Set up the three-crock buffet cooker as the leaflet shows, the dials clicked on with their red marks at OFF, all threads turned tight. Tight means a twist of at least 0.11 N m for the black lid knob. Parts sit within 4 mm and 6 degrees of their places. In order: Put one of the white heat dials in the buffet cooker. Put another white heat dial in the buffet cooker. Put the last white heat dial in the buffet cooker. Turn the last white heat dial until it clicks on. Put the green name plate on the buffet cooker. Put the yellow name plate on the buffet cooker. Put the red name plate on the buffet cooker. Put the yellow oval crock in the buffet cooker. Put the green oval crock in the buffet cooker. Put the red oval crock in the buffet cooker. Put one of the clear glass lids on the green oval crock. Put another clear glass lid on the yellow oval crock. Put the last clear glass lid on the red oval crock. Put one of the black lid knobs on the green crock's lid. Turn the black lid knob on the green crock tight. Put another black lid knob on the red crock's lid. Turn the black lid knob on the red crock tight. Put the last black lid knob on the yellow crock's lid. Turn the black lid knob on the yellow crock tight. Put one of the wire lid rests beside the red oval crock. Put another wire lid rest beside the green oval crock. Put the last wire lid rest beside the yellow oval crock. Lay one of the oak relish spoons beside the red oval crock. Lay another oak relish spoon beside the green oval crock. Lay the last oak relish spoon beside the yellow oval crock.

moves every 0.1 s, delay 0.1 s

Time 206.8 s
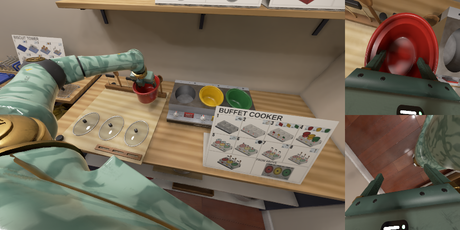C550 R577730199487597478414500551110e595605207 L473613397508593536598499479084e414550330 E530550

L549484492500500500500e530496515
L550484492e532494514
L549484492501499500500
L549483491
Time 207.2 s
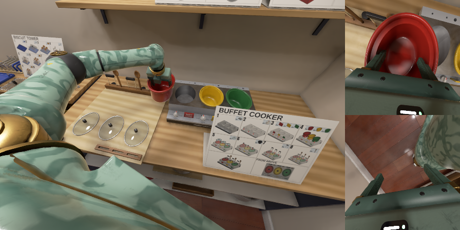C550 R577729199487597478414500551110e595605207 L494607393508593536598500480084e428549336 E530550

L549484492
L549487496
L547495506500499500500
L541504516
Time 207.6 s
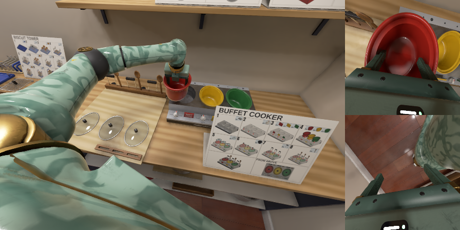C550 R577730199487597478414500551110e595605207 L515603393507593536598500481084e447548340 E530550

L529511522
L516514523
L506511518
L501506511
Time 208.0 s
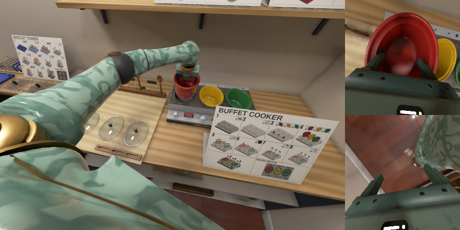C550 R577730199487597478414500551110e595605207 L524609402507593536598500481084e463552338 E530550

L499501505
L499499501
hold
hold
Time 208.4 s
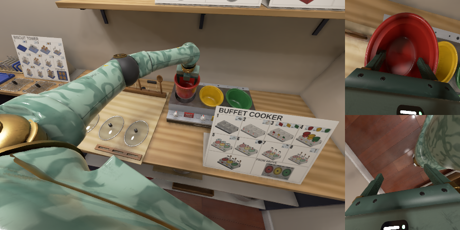C550 R577730199487597478414500551110e595605207 L524610403507593536598500481084e464552338 E530550

hold
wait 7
L500499500504500499500
L500502499507501497500
L500504498507501497500
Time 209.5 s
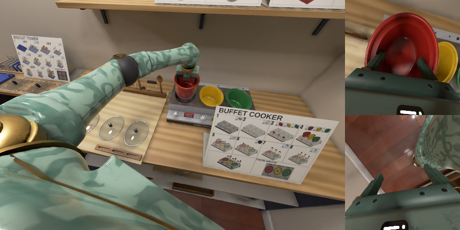C550 R577730199487597478414500551110e595605207 L524611404508591540598499481084e461553338 E530550

L499505496506500498500
L500505495504500499500
L499504495
L500505497497500501500
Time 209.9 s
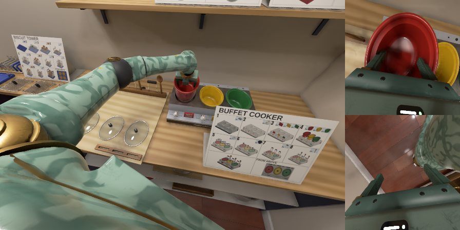C550 R577730199487597478414500551110e595605207 L524614403511588547598498481084e458555338 E530550

L500506500494500501500
L501506502493500501500
L500504502494500501500
L500501500496500501500
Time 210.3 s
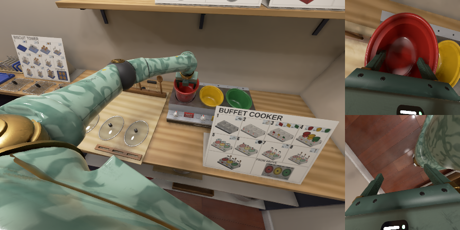C550 R577730199487597478414500551110e595605207 L524618403509592539598498481084e464556337 E530550

L499498499499500500500
hold
hold
hold
